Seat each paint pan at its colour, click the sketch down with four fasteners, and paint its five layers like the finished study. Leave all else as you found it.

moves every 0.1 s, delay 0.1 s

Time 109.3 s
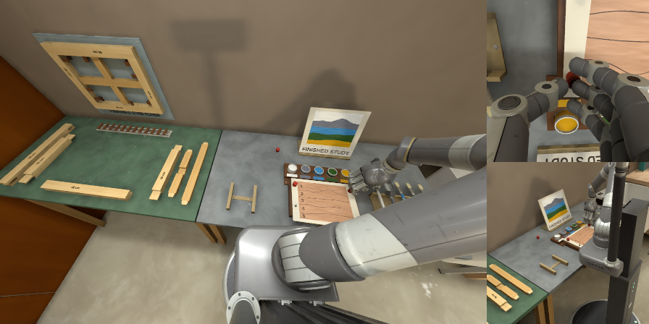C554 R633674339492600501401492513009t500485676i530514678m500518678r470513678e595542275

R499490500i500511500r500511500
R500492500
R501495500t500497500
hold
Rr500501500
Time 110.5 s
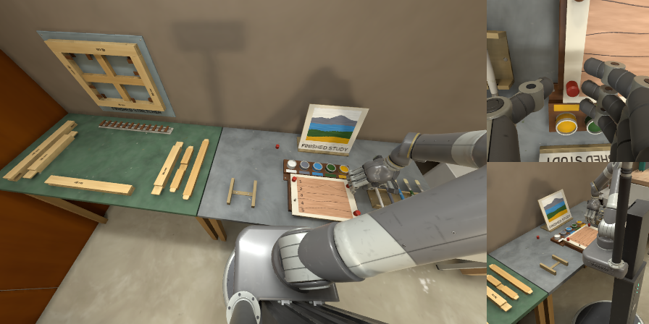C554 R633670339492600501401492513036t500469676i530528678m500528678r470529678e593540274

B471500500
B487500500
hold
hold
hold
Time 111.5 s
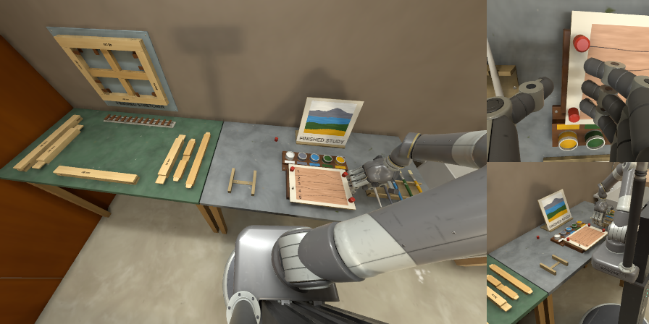C554 R633670339492600501401492513036t500469676i530528678m500528678r470529678e593540274

R477501528
R468501539
R461501546
R459501548
R458501549
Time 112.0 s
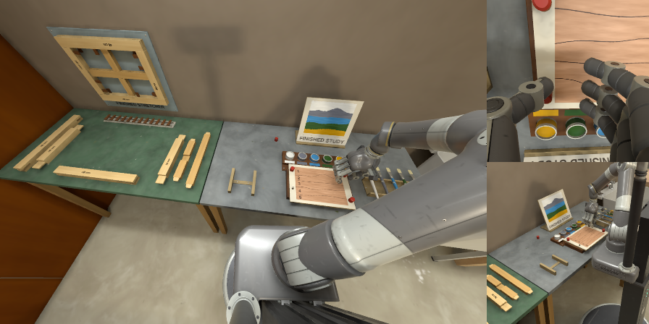C554 R619670355492600501401492513036t500469676i530528678m500528678r470529678e591541284

R458501549
R458501549
R458501549
R458501549
R458501549
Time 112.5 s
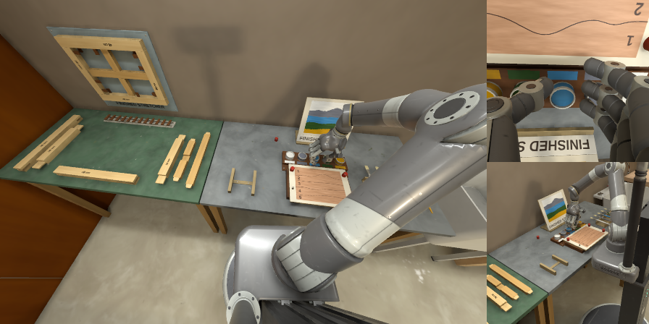C554 R596671382493600501401493513036t500469676i530528678m500528678r470529678e587545302

R459501549
R459501549
R458501549e488521536
R458501549
R459501549
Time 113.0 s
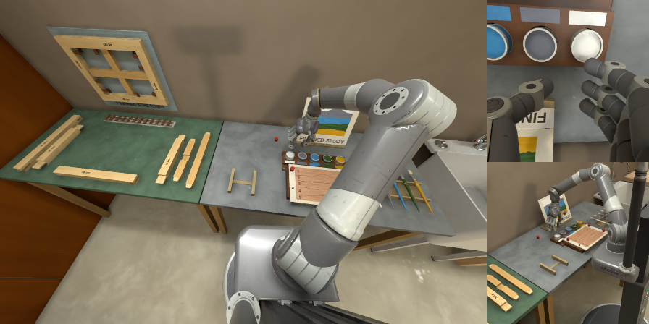C554 R572671410492600500401492513036t500469676i530528678m500528678r470529678e581555322

R460502547
R466510539
R475519529
R487521517
R495518507
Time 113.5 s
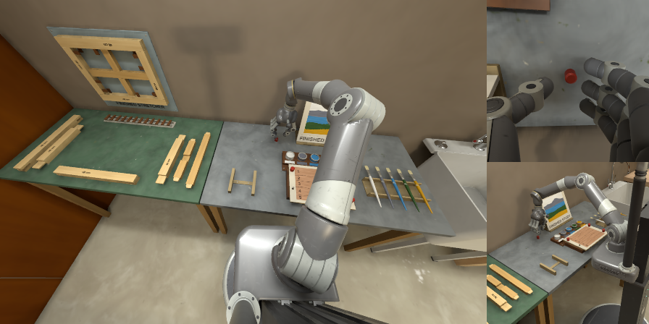C554 R553676432492600500401492513036t500469676i530528678m500528678r470529678e570571341

R500510501
hold
hold
hold
R500505500t500503500i500499500m500498500r500499500
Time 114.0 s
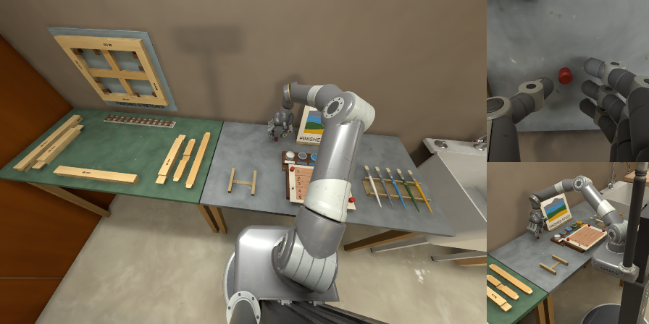C554 R551681434492600501401492513036t500469676i530528678m500528678r470529678e569574343

R500510501t500509498i500496499m500495499r500496499
R500514501t500504499i500498500m500498499r500498500
R500515502t500511497i500494499m500494499r500494499
R500513501t500503501i500496501m500496501r500494501
R500509500m500497501r500496501
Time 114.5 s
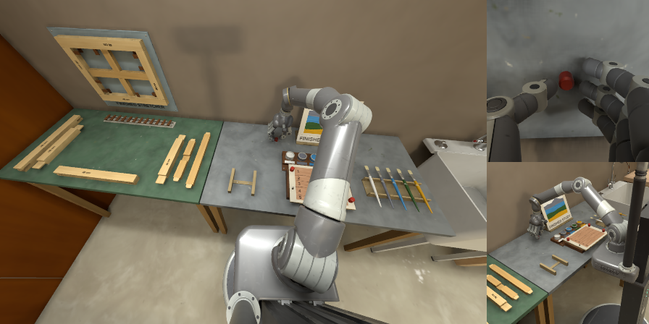C554 R551687435492600501401492513026t500475675i530525677m500525677r470526678e569577345

R500504500t500501502i500497501m500496501r500496501
Ri500498500m500498500r500499500
R500500500t500517493i500490496m500490496r500490496
Rt500531484i500483493m500482493r500483493
Rt500531483i500483493m500480492r500483493
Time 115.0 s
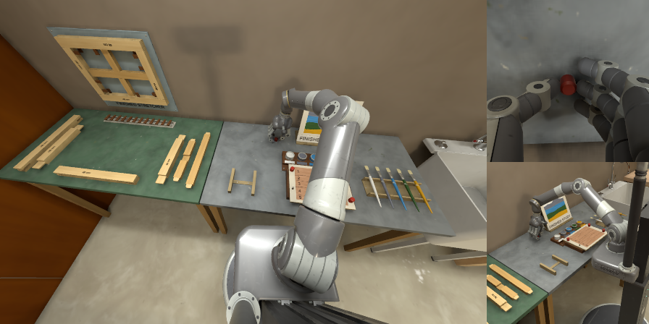C554 R551689435492600501401492513020t500478676i530521678m500521679r470520678e569578345

Rt500523489i500490497m500477492r500490497
R500499500t500513495i500499501m500477493r500498501
R500493500t500505499i500504503m500477493r500504503
R500483499t500501501i500506503m500479494r500506503
R500469494t500498501i500507503m500482495r500507503
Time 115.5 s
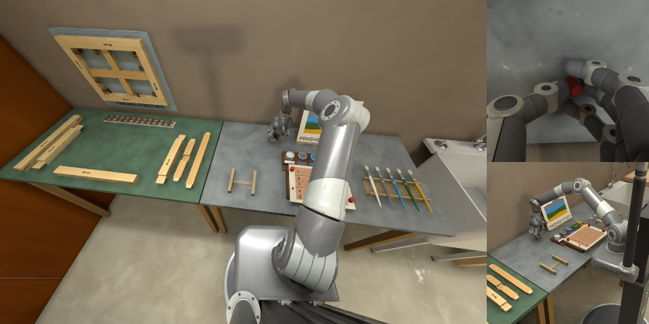C554 R551689435492600501401492513016t500490671i530505673m500529680r470504673e569577345

R501459487t500498500i500507502m500485495r500507502
R503463470t500499500i500506502m500489496r500506502
R505475453t500499500i500505501m500491497r500505501e513460463
R506487444t500501500i500503501m500491497
R506496441t500505499i500501500m500490497r500501500
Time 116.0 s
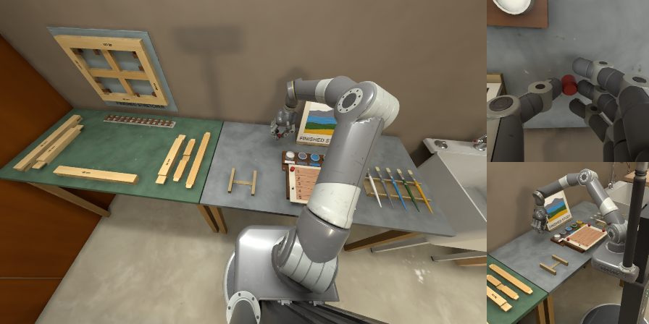C554 R553671422493600502401492513018t500481675i530515677m500522679r470514677e572560332

R505500439t500510496i500497499m500489496r500497499
R505501439t500512496r500496499
R506500439t500510496
R506500440t500509497
R506500440t500507498m500489497r500500501
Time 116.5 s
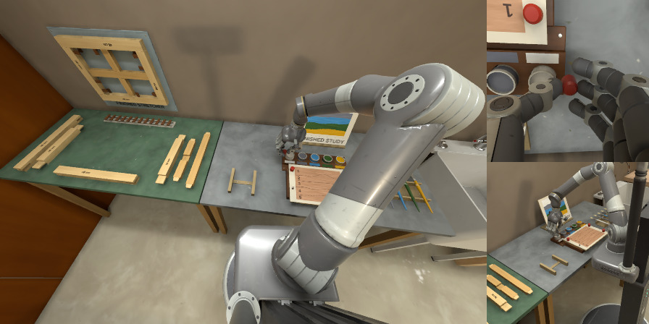C554 R556670389493600502401492513017t500482675i530513676m500522678r470512676e573542309

R505500440t500505498i500501500m500490497r500501500
R505500440t500504499i500501501r500502501
R505501441t500503499i500502501m500491497
R505502447t500502500i500502501m500492498r500502501
R505503456t500502500i500502501
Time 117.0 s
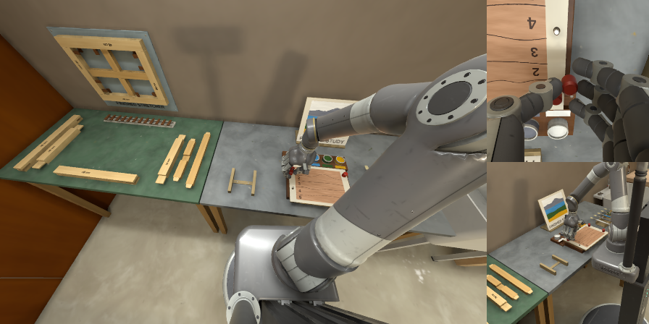C554 R559670356493600502401492513018t500481676i530514677m500522679r470513677e564529287

R503508473t500501499m500493498r500502500
R501511489i500502500m500494498r500502500
R500508498t500502499i500502500m500495499
Ri500501500
Rt500505498i500499500m500494498r500499500
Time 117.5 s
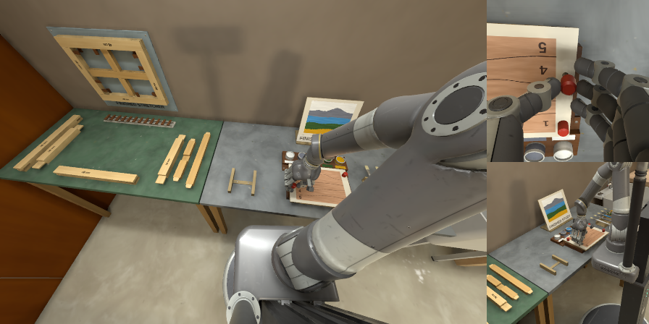C554 R560674343492600501401492513018t500479676i530516677m500521678r470516677e560527281

Rt500509497i500497499m500492497r500497499
Rt500510496i500496499m500491497
R501502500499500499500
R501504500499500497500t500508498i500499500m500490497
R500506500t500506498m500490497
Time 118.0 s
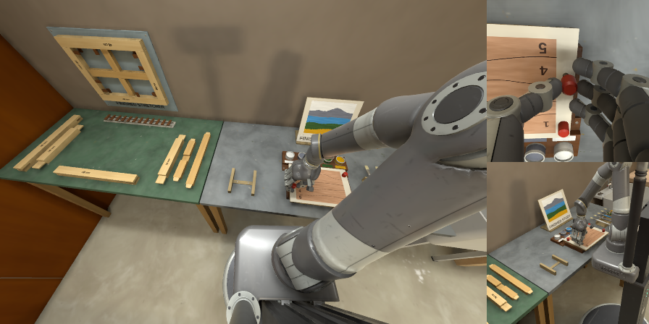C554 R560674343493600501401493513017t500481675i530514676m500521679r470513676e561527282

R500507500t500504499m500492498
R500507500500500499500t500501499m500497499
R501507500t500499500i500501500m500501500r500501500
R500505500t500498500i500502500m500502500r500503500
R500501500t500497500i500504500m500503500r500504500
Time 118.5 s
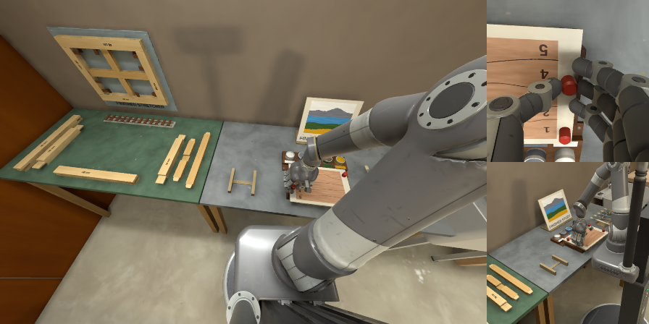C554 R560678343496600500401496513019t500480675i530514677m500522679r470513676e563528285

R500495500500500502500t500496500i500505500m500504500r500505500
R501490500501500504500t500504501i500499502m500493499r500499502e503498489
R505489499t500504501i500498502r500499502
R508491498t500505500
R505495499t500506500i500495500m500494500r500495500
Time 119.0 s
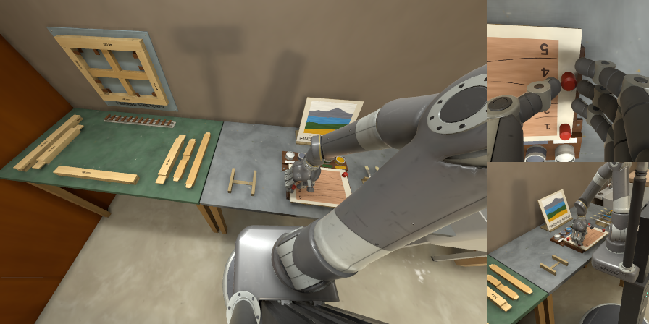C554 R561675343492600501401492513017t500480676i530516678m500520679r470516678e563528282

Rt500506500i500494500m500494500r500495500
R501502500t500506500i500494500m500494500r500495500
R500505501t500506500i500494500m500494500r500495500
R500506501t500505500m500494500r500495500
R501508500t500501499i500498499m500501500r500499499
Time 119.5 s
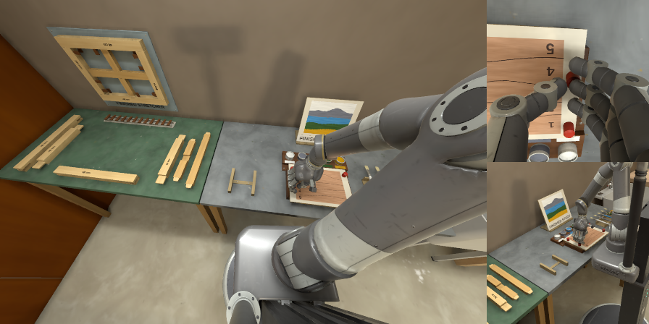C554 R562674343492600501401492513000t500488676i530509679m500511678r470511678e563528281

R501510500t500517492i500491496m500492497r500491496
R502512500t500513494i500493497m500494498r500494497
Rt500506498i500498499m500496501r500498500
Rt500499500i500503502m500498503r500503502
Rt500514493i500496499m500490500r500496499
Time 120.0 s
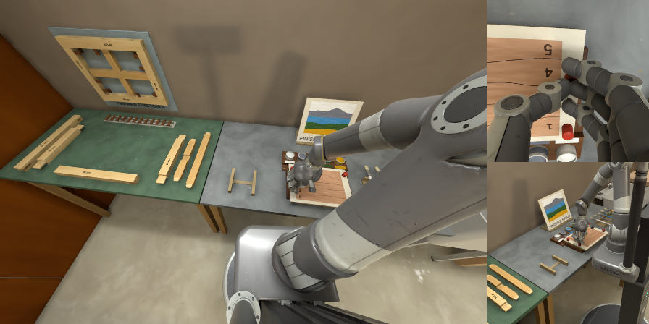C554 R562675343491600501401491513000t500492675i530501676m500511675r470503676e565528283

Rt500530481i500487493m500482495r500487493
R502508500t500535476i500483490m500479493r500483490
R502502500t500521486i500497497m500487497r500497497
R501494500t500505496i500511504m500493500r500510504
R500491500t500482502i500528508m500507502r500529508
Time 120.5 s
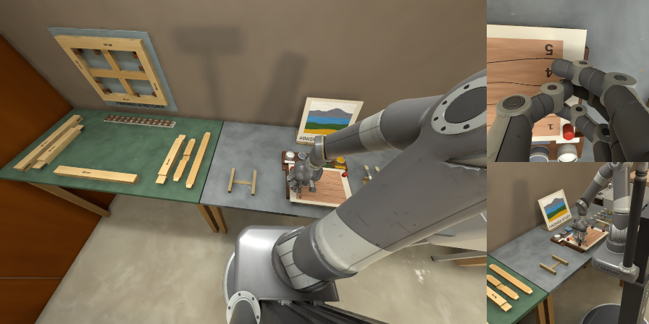C554 R563675343491600501401491513000t500496673i530490669m500513676r470491669e564528282

R500490500t500480503i500528507m500508502r500526507
R500491500m500508501
R500491500
hold
hold
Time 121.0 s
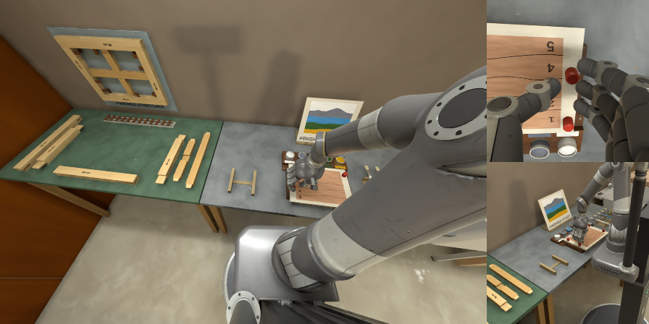C554 R563670343492600501401492513020t500478676i530521678m500521678r470520678e559526278

hold
hold
hold
B498500499
B491500498
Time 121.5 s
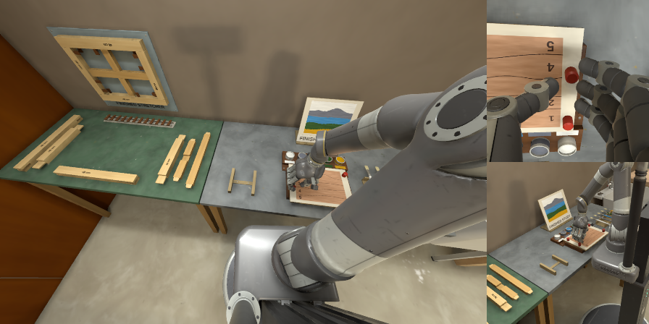C554 R563670343492600501401492513022t500476676i530522678m500521678r470521678e559526278

B481500495
R500499498 B471500493
B462500490
B454501488
B447501486
